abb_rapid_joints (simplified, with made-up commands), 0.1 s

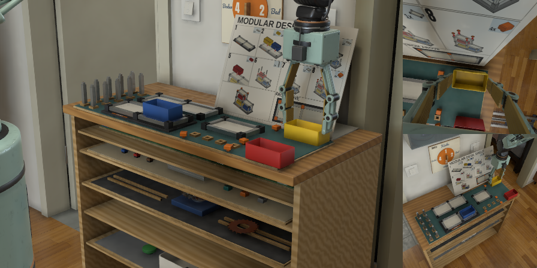R joints 12 53 88 0 40 -13, 889 -187 60, 0 0 -100, 1 -100 0, 107. Torso joints 162. Camera -450 -1080 558, 69 65 -32, 69 -73 -1
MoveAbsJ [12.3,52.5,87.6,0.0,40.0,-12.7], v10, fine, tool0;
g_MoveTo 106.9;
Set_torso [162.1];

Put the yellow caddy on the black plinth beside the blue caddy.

MoveAbsJ [11.7,50.9,88.1,0.0,41.0,-12.1], v150, fine, tool0;
g_MoveTo 101.3;
